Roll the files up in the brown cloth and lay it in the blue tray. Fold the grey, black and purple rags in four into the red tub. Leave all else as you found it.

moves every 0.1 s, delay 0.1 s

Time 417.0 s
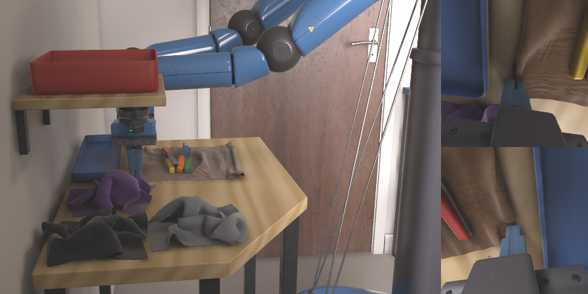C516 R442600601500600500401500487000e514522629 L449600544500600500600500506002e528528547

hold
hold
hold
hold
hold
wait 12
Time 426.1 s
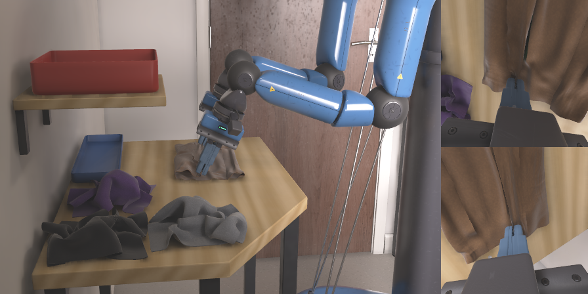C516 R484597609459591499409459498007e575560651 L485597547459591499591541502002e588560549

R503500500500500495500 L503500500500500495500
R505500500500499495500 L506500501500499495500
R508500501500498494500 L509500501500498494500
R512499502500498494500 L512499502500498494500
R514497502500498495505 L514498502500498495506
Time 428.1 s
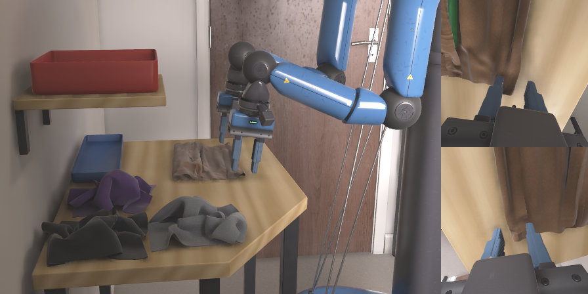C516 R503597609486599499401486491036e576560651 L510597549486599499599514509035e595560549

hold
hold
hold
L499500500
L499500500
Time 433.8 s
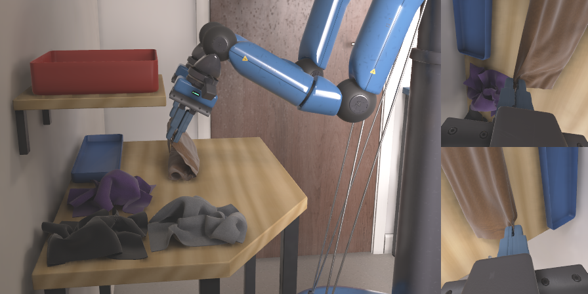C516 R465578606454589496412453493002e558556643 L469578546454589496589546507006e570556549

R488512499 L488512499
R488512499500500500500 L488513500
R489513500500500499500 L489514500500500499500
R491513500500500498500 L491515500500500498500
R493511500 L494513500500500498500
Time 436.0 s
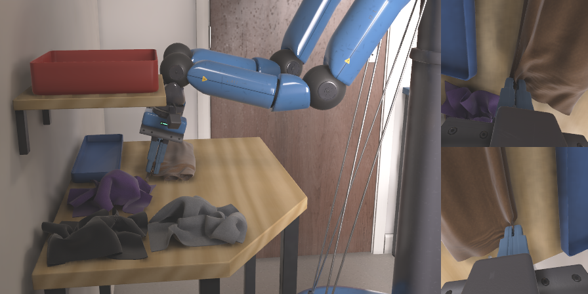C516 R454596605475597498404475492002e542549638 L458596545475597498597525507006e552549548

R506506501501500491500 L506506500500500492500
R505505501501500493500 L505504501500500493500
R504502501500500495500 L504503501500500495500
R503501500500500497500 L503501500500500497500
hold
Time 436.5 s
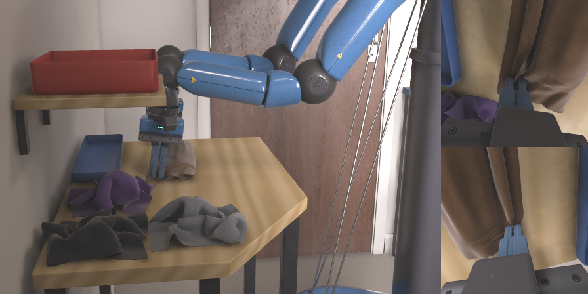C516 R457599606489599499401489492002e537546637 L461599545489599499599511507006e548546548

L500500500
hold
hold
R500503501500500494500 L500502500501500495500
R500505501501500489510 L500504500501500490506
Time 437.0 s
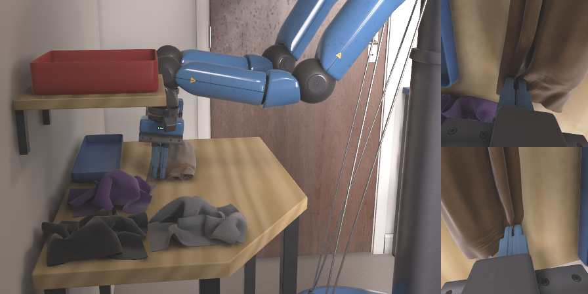C516 R457599606491600499401491492002e537546637 L462599545491600499599509507006e547545548

R497503500501500492500 L498504500500500492500
R496503499500500497518 L496503500500500497514
R496503500 L496502499
R496501500500500500518 L496502499500500500508
R495500499 L496502499
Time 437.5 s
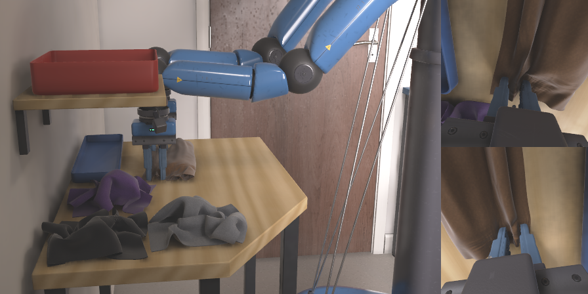C516 R456600606500600500400500492027e530540635 L460600545500600500600500507027e540540547

R495500499 L496501499
R496498499 L496499499500500500497
R498496499 L497497500
R500493500500500501500 L499493500500500502500
R500489500500500502508 L500489500500500503507
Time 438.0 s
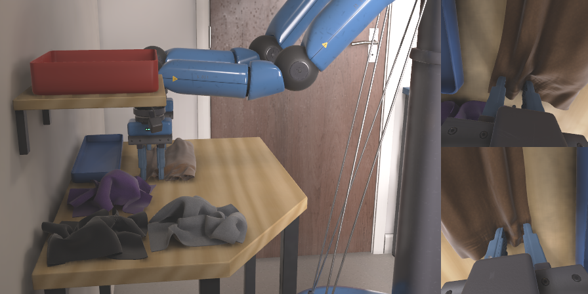C516 R454599605500600500400500492028e528539634 L458599545501600500600499507028e538538547

R501484500500500503500 L501485500500500503500
R501481500500500504517 L501481500500500503519
R503481499499500504500 L503481501500500504500
R507483498499500504519 L507483502500500504516
R513488496498500504500 L512488503500500504500
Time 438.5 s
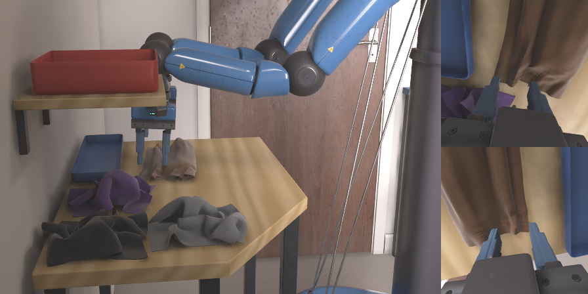C516 R455590605494600499401493492052e532542635 L459590545494600500600506507051e542541547

R517492495498500504514 L516492504501500504513
R518494495498500503500 L518494505501500503500
R518495494497500503514 L518494504501500503512
R518495494497500503500 L518495504501500503500
R518496495498499503507 L518496504501500503507
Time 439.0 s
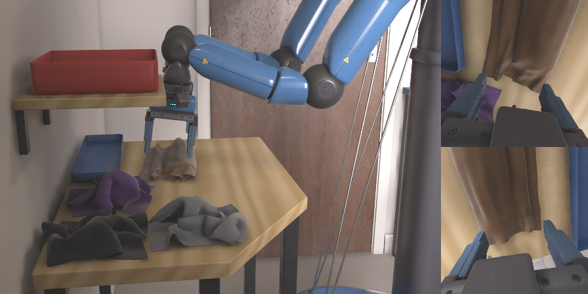C516 R464586602486599494401486493087e541548637 L468586547486599501599513508083e552548548

R515497496498499502500 L514496504500500503500
R511497497498500501500 L510497503500500502500
R505498498 L505499501
R501500499500500500500 L501500500
hold
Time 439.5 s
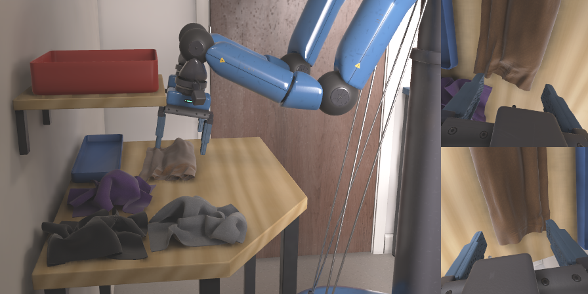C516 R470584600483598491402483492094e548552639 L474584549483598502598517508090e560552549

hold
R501503499500500499500 L500502505500500499500
R502506497501501497500 L501505511501501498500
R502509494501501496500 L500508516501501497500
R502512492501501495500 L499510519501501496504
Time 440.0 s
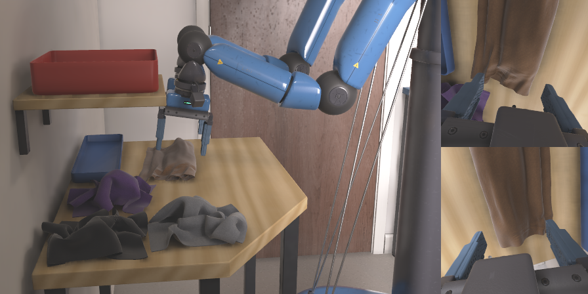C516 R470586599486599493401486493094e547551638 L474586552485599503599515507090e559552549

R502514493501501494500 L499512520501501494500
R502515496501501494500 L500514517502501494500
R501512498501500495500 L501514510501500495500
R500509499500500497500 L501512503500500496500
R500510500500500497500 L500512501501500496500
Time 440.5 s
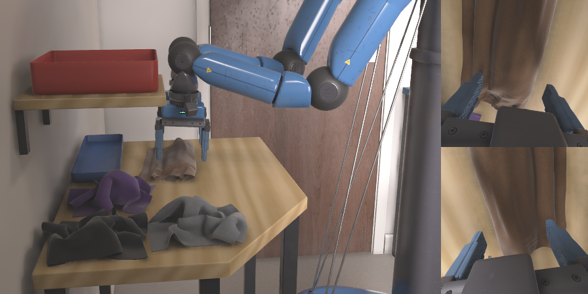C516 R471594597496600495400496494094e544549636 L474594560495600504600505506094e555550552

R501513500500500496500 L500513500501500496500
R500511500 L500511499500500497500
R500508501 L500509500
R500504501
L501501500
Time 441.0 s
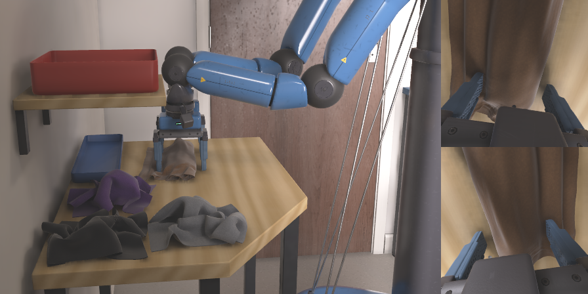C516 R471600597500600494400500494094e542548636 L474600560500600505600499506094e553549552

hold
hold
R500501500500500500491 L500500500500500500491
hold
hold
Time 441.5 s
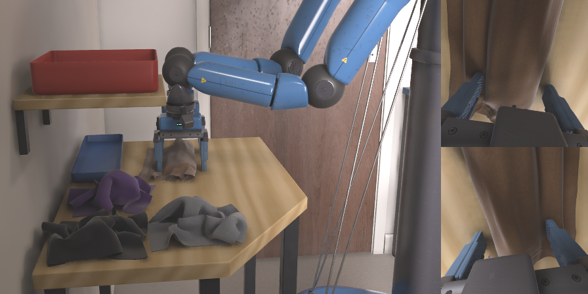C516 R471600597500600494400500494094e542548636 L474600560500600505600500506094e553549552

hold
L500499500500500500491
R500500500500500500491
L500500500500500500491
R500500500500500500491
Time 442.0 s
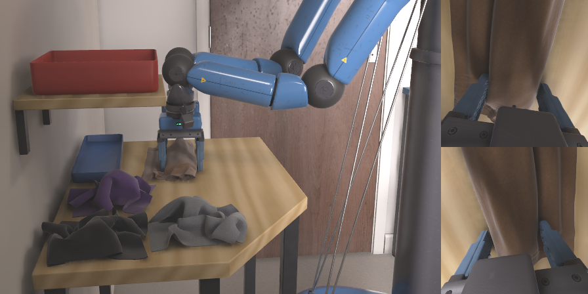C516 R471600597500600494400500494076e542548636 L474600560500600505600499506069e553549552

L500500500500500500491
R501499500500500500491
L501499500500500500491
R500500500500500500491
L500500500500500500491
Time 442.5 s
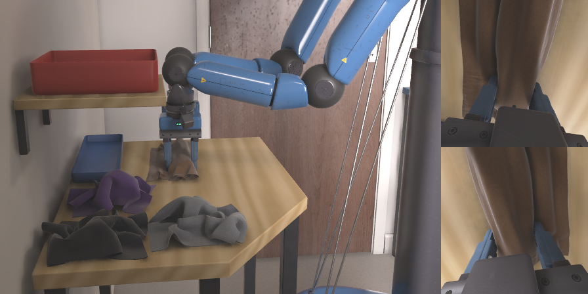C516 R471600597500600494400500494052e542548636 L474600560500600505600499506050e553549552

R500500500500500500491
hold
R506503501501500498500
R508501501501500498491 L506500500500500499491
hold
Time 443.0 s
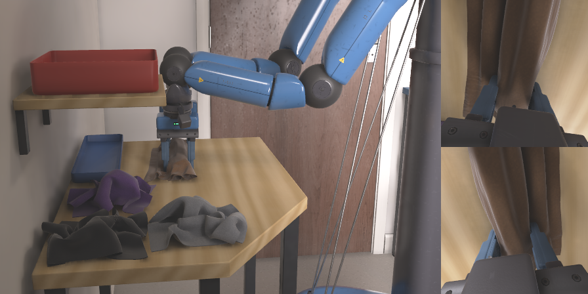C516 R469599596498600494400498494046e542548635 L472599560500600505600500506048e553549552

hold
R504504502 L506503500
R504504502501500498491
hold
R504505501500501499500
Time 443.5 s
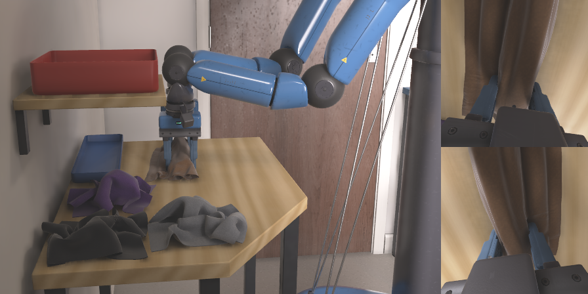C516 R470598597499600495400499493043e542548635 L474599560500600505600500507048e553549552

hold
R502505501500501499491
L498503500500502500500
hold
R501505501501502499500
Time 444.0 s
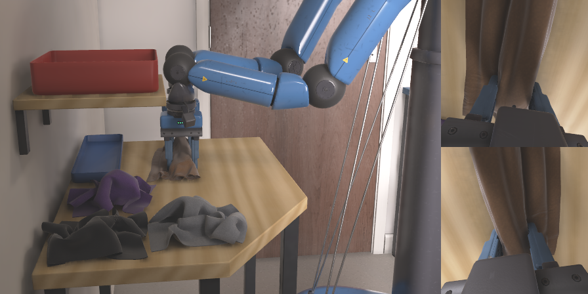C516 R471598597499600494400499492041e542548636 L474599560500600505600500507049e553549552

hold
hold
hold
hold
hold
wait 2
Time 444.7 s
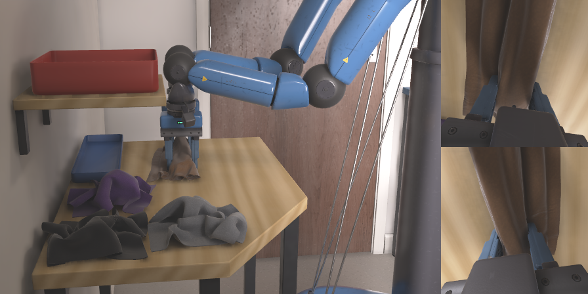C516 R471598597500600494400499493040e542548635 L474599560500600505600500507049e553549552

hold
hold
hold
hold
hold
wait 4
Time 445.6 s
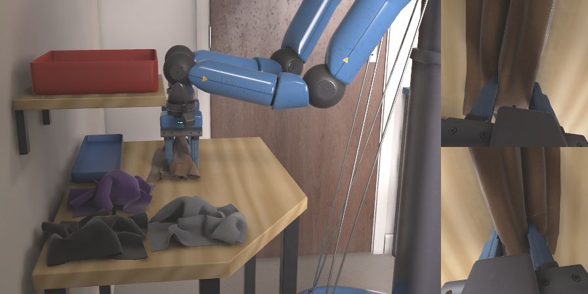C516 R471598597500600495400499493040e542548635 L474599560500600505600500507048e553549552

hold
hold
hold
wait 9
R500504500500501499492 L498503500
R499502500 L498502500
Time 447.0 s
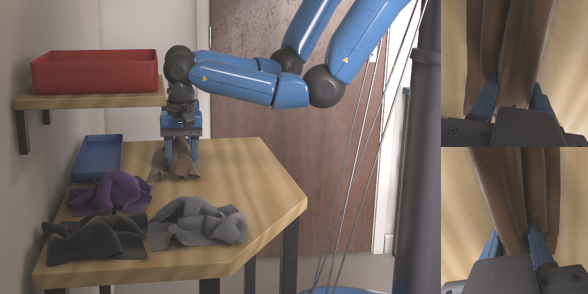C516 R471598597500600494400500493040e542548635 L474599560499600505600500507048e553549552

R499501500 L497500500
R499499500 L497499500
R500498500 L498498500
R501497500 L499498500
R501498500501502501492 L499499500
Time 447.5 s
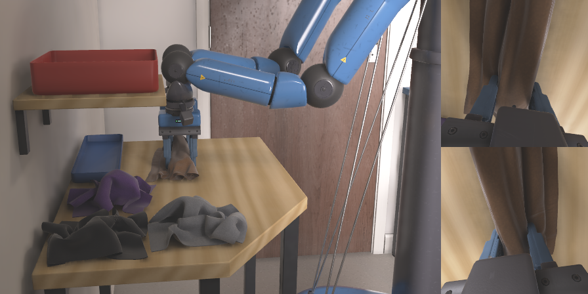C516 R470598597501600494400501492039e541548635 L473598560500600505600500507048e553549552

hold
hold
R502504500501501500491
L500499500500501500491
R500500500500500500491
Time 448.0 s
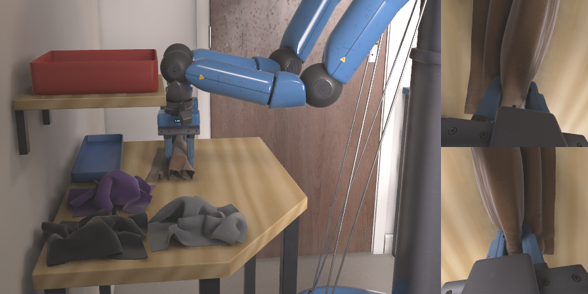C516 R470597597500600495400500494024e541548635 L473598560500600505600499506039e552548552

hold
R501502501500500500491
L500501500
L503503500500500498491
hold
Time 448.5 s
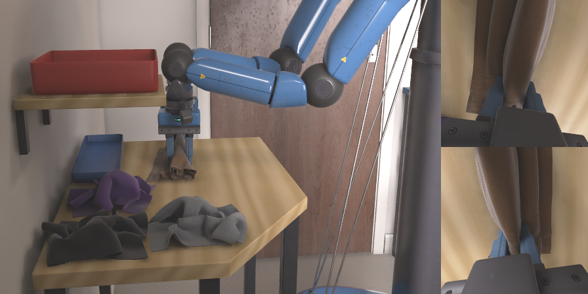C516 R470597597500600495400500494019e541548635 L473597560499600505600500506031e552549552

L501502500
R500501500 L501501500
R500499500500500501500 L501498500500500501491
R500495500 L500495500500501502500
R500491500500501502500 L500491500500501502500
R499488500500500503500 L500488500500500502500
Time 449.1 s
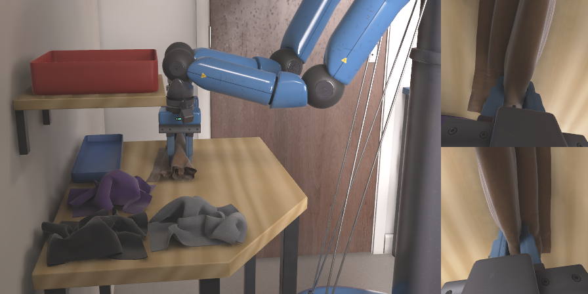C516 R470596597499600495400499494019e542548635 L473596560498600505600502506030e553549552

R499488500499500502500 L500488500500500502500
R499488500500500502500 L499488500500501502500
R499490500500500502500 L499490500500501502500
R499493500 L499493500
R499496500500500501500
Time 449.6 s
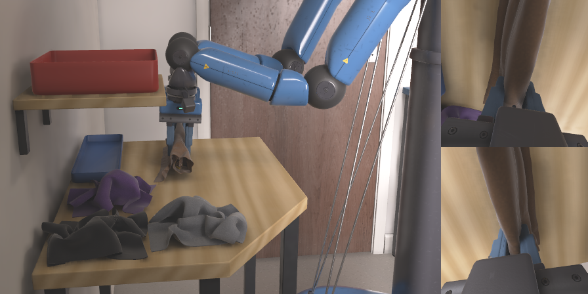C516 R470590597494600495400494494019e543549635 L472590560494600505600506507030e554549552

hold
L501500500
hold
hold
hold
L501499500
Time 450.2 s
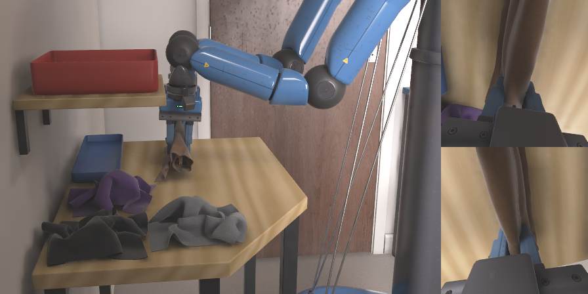C516 R470589597493600495400493494019e543549635 L472589560493600505600506507030e554549552

L502499500
hold
hold
hold
R500500500
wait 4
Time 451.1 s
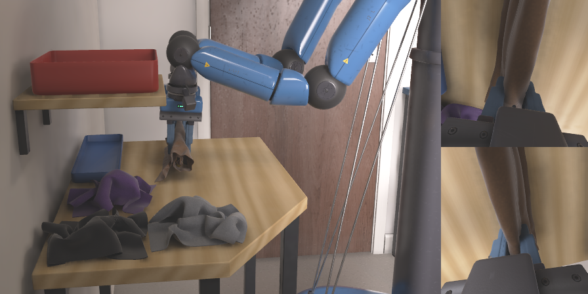C516 R470589597493600494400493494019e543549635 L472589560493600505600506507030e554550552

hold
hold
R495496501500500502500 L496497501499501502500
R490494502500499504500 L491494502499500505500
R483491504500499506500 L486492504499500506500
R478489505499499508500 L481490506499500507500
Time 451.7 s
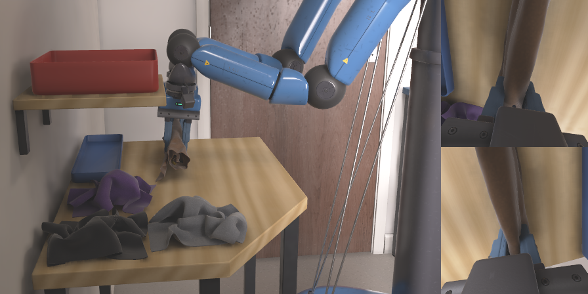C516 R467588597489599494401489493019e543548635 L470588561488599505599511508030e554549552

R475491506499498507500 L478492506499499507500
R474494506500498506500 L476495507499499506500
R474495506500499505500 L475496506499499505500
R474496506500499504500 L475496506499499504500
R474497506500499504500 L475497506499499504500
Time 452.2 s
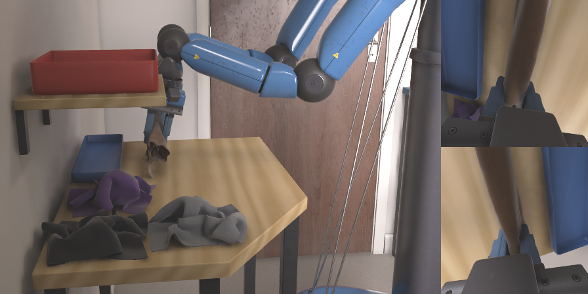C516 R452584600478597493403478490019e538546636 L456584564477597503597522510030e548546554

R474497505499499504500 L475498505499499504500
R474497504500499503500 L476499504
R475498503500499502500 L476499503499499502500
R474498503500499502500 L475500503
R474499503500499502500 L475500503499500502500
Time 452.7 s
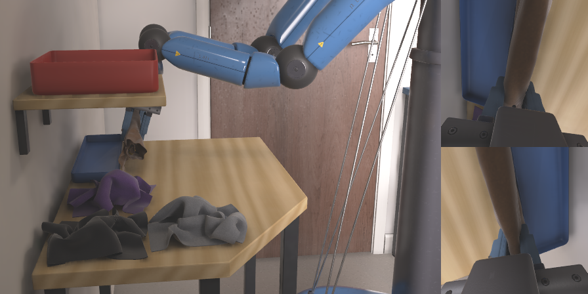C516 R438584603474596492404473488019e529539635 L442584566472596502595527512030e539539556

R475500502499499502500 L476501501499500502500
R475502500499499502500 L476503500499500502500
R475505499 L476506499
R477507499500500502500 L478509498
R483508498 L484509498
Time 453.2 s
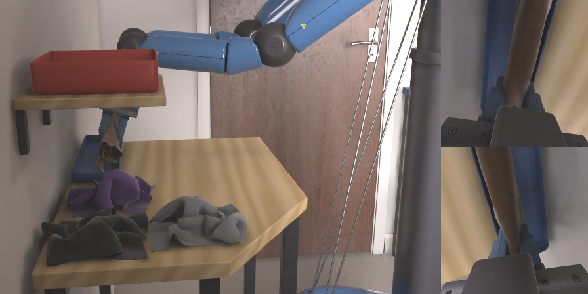C516 R423586603471595491405470487019e517528634 L428586567470595502594530513029e527527557

R489507499 L491508498
R495503500 L497504499
hold
R501499500
hold
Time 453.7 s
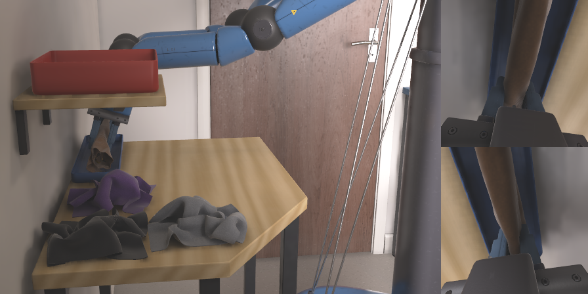C516 R419589603470595491406469488019e512521633 L424589566469595501594531513029e521518557

hold
L501500500
hold
hold
hold
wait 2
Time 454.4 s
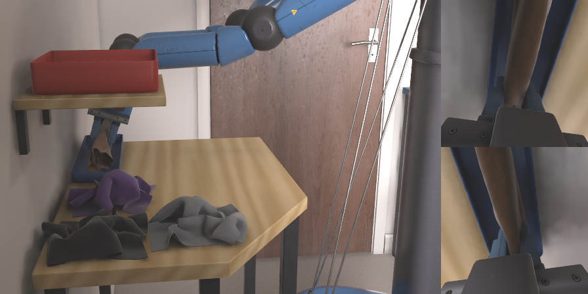C516 R419589603470595491406469488019e512522633 L424589566469595501594530513029e521518557

hold
R499502500 L499503500
R498505500 L498506500
R498507500 L498508499
R498508500 L499508499
R498507500 L499507499
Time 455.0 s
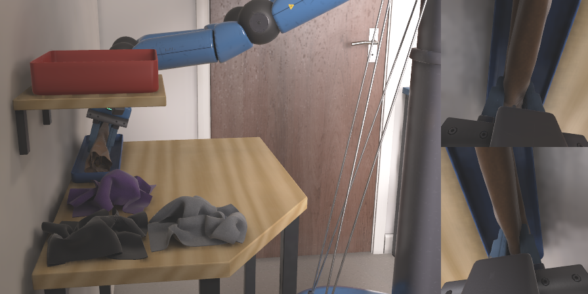C516 R419591603470595491406469488019e511519632 L424592566469595502594530513029e518513557

R499505500 L500505500e491478502
L502503500e496489501
hold
L501499500499501500500
hold
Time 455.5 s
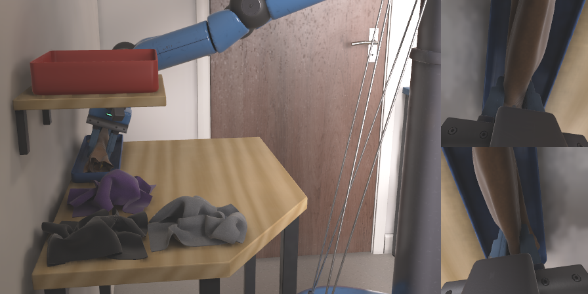C516 R418594603470595491406469487019e509517632 L423594566469595502594530513029e514506558

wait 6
R500499500
hold
hold
R501501500500500501510 L501500500499501501510e509517500
R502503500499500502513 L502500500499501502513e517533499
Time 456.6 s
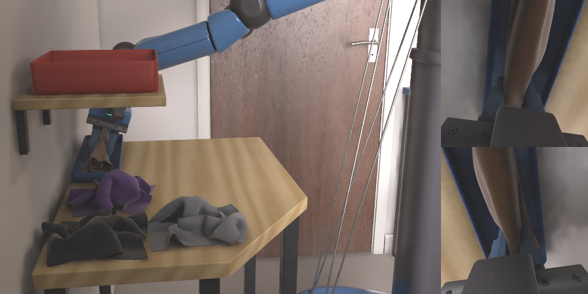C516 R418594603470595491406469488019e509517632 L423594566469595501594531513029e514506558

L503500500e513526499
R502501501 L502498500e506511500
Le502502500
hold
L500500500
